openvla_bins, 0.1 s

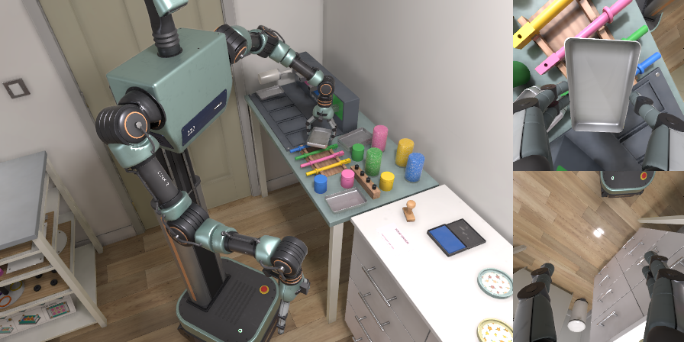R 101 374 1055, 10 74 66, 49 -62 62, 126, tips 0 -75 146, 12 74 147, -12 74 147. L 288 -164 1712, -1 81 59, -94 -21 27, 86, tips 0 54 145, 12 -49 147, -12 -49 147. Base. Camera 1976, -10 -74 -66

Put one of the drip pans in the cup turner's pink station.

128 128 128 128 128 128 255 128 128 128 128 128 128 128 128 128 125 122 137 128 140 137 143 128 128 128 128 128 128 128 128 128 128 128 128
